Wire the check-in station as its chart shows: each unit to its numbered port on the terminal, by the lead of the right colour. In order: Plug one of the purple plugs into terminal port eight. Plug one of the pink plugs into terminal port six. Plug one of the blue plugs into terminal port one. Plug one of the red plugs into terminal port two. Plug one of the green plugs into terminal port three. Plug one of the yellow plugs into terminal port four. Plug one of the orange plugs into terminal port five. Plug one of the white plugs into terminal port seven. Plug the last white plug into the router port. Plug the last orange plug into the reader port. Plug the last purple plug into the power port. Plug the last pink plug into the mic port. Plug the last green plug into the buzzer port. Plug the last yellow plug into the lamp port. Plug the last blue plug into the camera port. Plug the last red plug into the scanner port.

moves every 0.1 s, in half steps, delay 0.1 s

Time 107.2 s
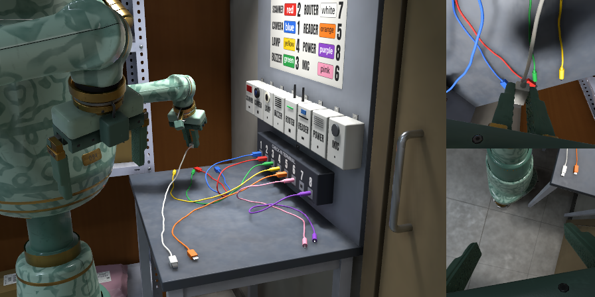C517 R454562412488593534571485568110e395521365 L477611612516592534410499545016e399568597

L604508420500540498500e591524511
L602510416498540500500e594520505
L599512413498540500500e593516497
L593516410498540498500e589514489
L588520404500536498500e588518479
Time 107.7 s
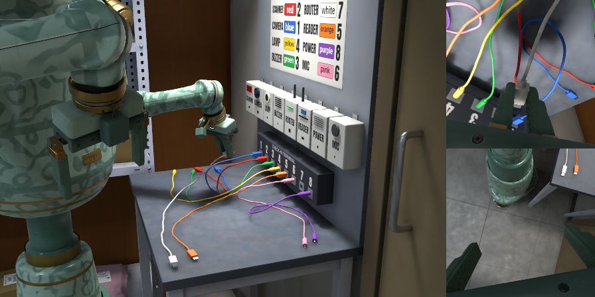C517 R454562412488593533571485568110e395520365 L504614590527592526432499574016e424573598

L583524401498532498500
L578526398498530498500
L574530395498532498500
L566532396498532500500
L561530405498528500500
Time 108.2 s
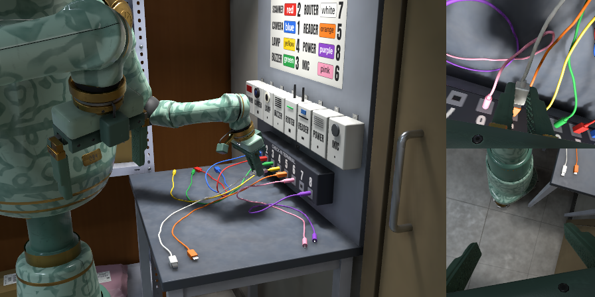C517 R454562412488593533571485568110e395521365 L525621564534592517457499590016e445577587

L557524428498522498500
L549518455498514498500
L544512483
L540508499
L525504506
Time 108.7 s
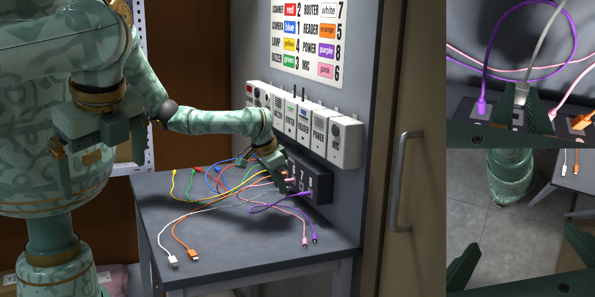C517 R454562412488593534571485568110e395521365 L539626551536592512470499595016e457576579

hold
hold
hold
hold
L503496506
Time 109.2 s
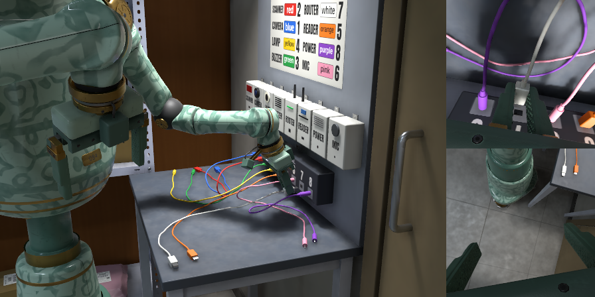C517 R454562412488593534571485568110e395521365 L542626552537592512470500595016e457576579

L504494512498500500500
L506494513
L508496509
hold
hold
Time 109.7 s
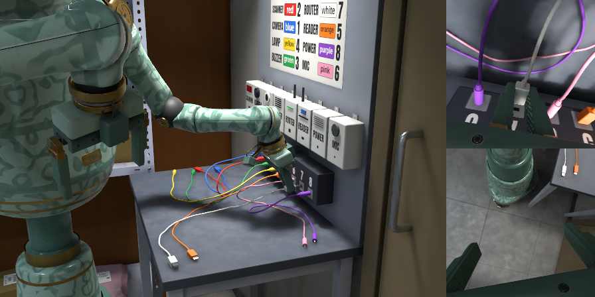C517 R454562412488593534571485568110e395521365 L543625554536593511470501595016e458575580

L500500500
hold
hold
L504498501
L509498503
L511500504
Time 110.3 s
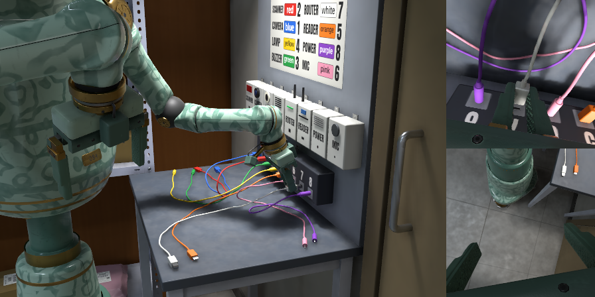C517 R454562412488593534571485568110e395521365 L544625554536593511470501595016e459575579

L511500504
L511498506
L515498508
L517498507
L515498508
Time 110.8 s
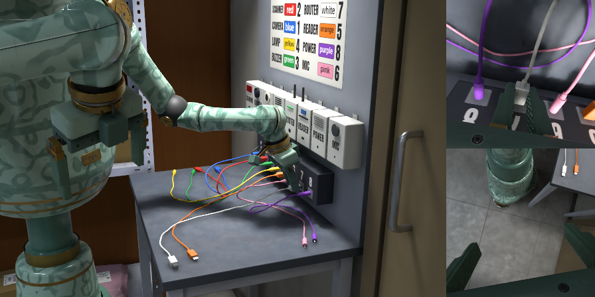C517 R454562412488593534571484568110e395521365 L546625554535593510470501595016e461574579

L519500507
L522500509
hold
L502502502500500500500
L502500502500500498500
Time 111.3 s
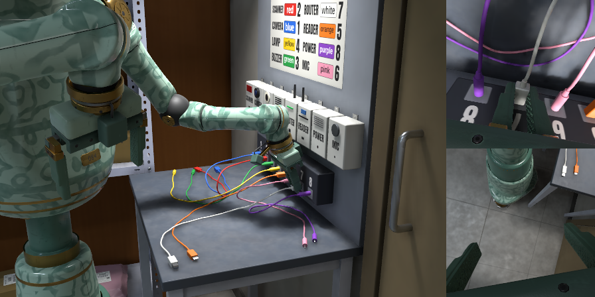C517 R454562412488593534571484568110e395521365 L547625555535593510470501595016e462574578

hold
hold
hold
hold
L500498502
L496498501
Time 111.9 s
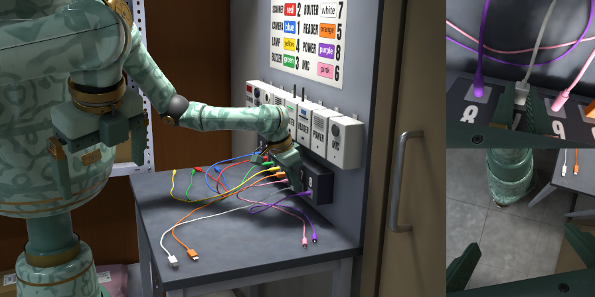C517 R454562412488593534571485568110e395521365 L547625555535593510470501595016e462574578

hold
hold
hold
L498498500
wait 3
L498498500500500500512
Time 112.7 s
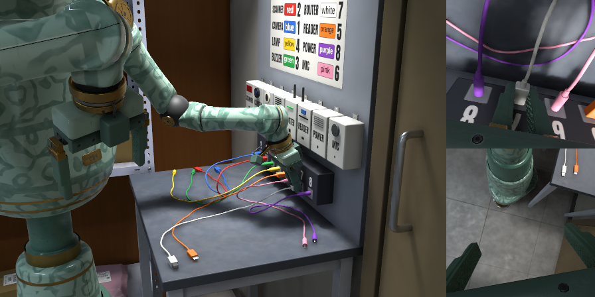C517 R454562412488593534571485568110e395521365 L547625555536593510470501595016e461574579

hold
hold
hold
hold
hold
L481482495
